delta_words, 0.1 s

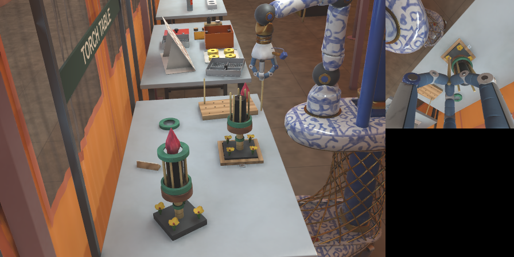R 234 639 1517, -1 100 3, -96 0 -28, 3, tips 0 -12 132, 8 5 132, -6 3 132. Base. Camera 985, -3 49 87, 100 6 0

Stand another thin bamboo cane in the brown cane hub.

R left 31 up 9 near 36 tipnear 1 cw 4 close 3t500505498i494496496m506496496
